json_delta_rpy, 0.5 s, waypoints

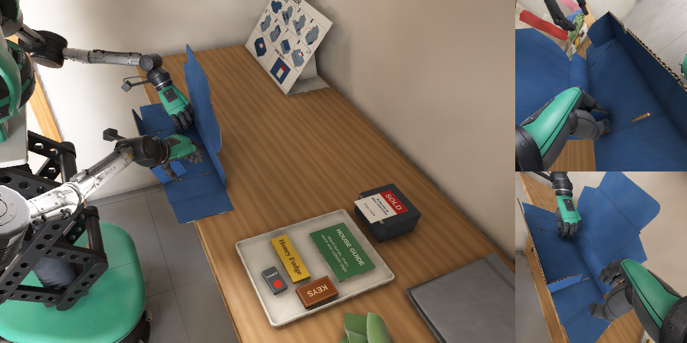R 399 -191 874, 18 13 -98, 78 59 22, 49, tips 15 15 124, 21 79 125, 4 79 125, -12 80 122, -27 81 109. L 468 90 779, 23 2 -97, -16 99 -2, 0, tips 18 -39 123, 19 -52 125, 4 -50 125, -12 -48 121, -27 -48 109. Base. Camera 254 -933 1573, 32 65 -69, 91 -40 5

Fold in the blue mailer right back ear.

{"right": {"position": {"x": 85.4, "y": -62.6, "z": -51.3}, "rotation": {"roll": 0.0, "pitch": 0.4, "yaw": 4.0}, "grip": 0.52, "thumb": {"thumb_x": 0.0, "thumb_y": -0.1, "thumb_z": 0.0}, "index": {"index_x": -0.1, "index_y": -0.2, "index_z": 0.0}, "middle": {"middle_x": 0.0, "middle_y": -0.7, "middle_z": 0.0}, "ring": {"ring_x": 0.0, "ring_y": 0.1, "ring_z": 0.0}, "little": {"little_x": 0.0, "little_y": 0.2, "little_z": 0.0}}, "left": {"position": {"x": -4.5, "y": 5.4, "z": -21.3}, "rotation": {"roll": 1.2, "pitch": 1.7, "yaw": 0.0}, "thumb": {"thumb_x": -0.1, "thumb_y": -19.3, "thumb_z": -8.0}, "index": {"index_x": 0.4, "index_y": 11.9, "index_z": -4.8}, "middle": {"middle_x": 0.3, "middle_y": 4.3, "middle_z": -2.9}, "ring": {"ring_x": 0.1, "ring_y": 0.0, "ring_z": -0.5}, "little": {"little_x": 0.6, "little_y": 0.4, "little_z": -0.3}}}
